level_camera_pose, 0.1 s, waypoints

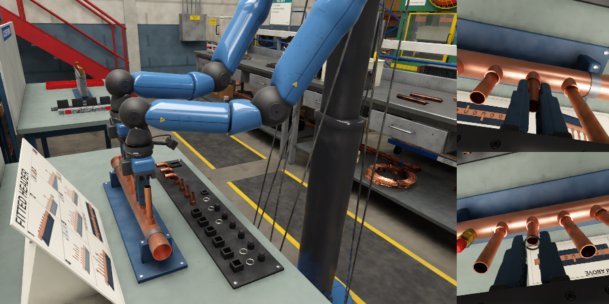R -284 398 879, 0 100 0, 46 0 -89, 20. L -208 436 732, 0 100 0, 46 0 -89, 15. Base. Camera 555, 1 38 92, 100 -2 0
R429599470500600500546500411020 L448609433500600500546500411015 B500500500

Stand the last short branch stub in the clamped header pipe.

R429602470500600500546500411000 L448609433500600500547500412000
